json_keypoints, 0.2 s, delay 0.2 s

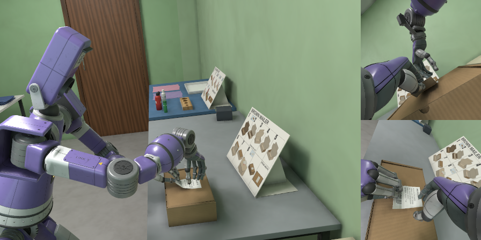R 579 -11 131, -10 -14 -99, 56 81 -17, 39, tips 15 20 124, 21 73 126, 4 74 125, -12 74 122. L 512 23 117, 80 0 -60, -60 0 -80, 0, tips 15 -42 124, 20 -52 125, 5 -53 125, -12 -48 121. Base. Camera 489 -1153 779, 5 94 -33, 99 -9 -9
{"right": {"points": [590.2, 5.6, 249.6, 562.4, -34.7, 136.2, 594.8, 12.9, 126.4], "thumb": [14.9, 20.1, 124.3], "index": [21.3, 73.1, 125.7], "middle": [3.9, 74.1, 124.7], "ring": [-12.4, 74.2, 121.9]}, "left": {"points": [416.1, 22.9, 189.1, 506.3, 23.1, 109.3, 518.3, 23.0, 125.4], "thumb": [14.7, -41.9, 124.0], "index": [19.6, -52.5, 125.2], "middle": [4.8, -53.2, 124.8], "ring": [-12.0, -48.1, 120.9]}, "base": [0.0, 0.0, 0.000]}

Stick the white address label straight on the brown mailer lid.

{"right": {"points": [589.3, 19.6, 225.2, 560.6, -20.9, 112.1, 593.8, 26.4, 101.9], "thumb": [15.0, 20.6, 124.3], "index": [21.3, 73.0, 125.8], "ring": [-12.4, 73.8, 122.0]}, "left": {"points": [416.3, 23.1, 188.9, 506.6, 23.1, 109.2, 518.5, 23.1, 125.3], "thumb": [16.1, -52.5, 120.1], "index": [20.6, -43.5, 121.2], "middle": [4.9, -49.1, 122.9], "ring": [-11.9, -48.0, 120.8]}, "base": [-0.2, -0.1, 0.000]}
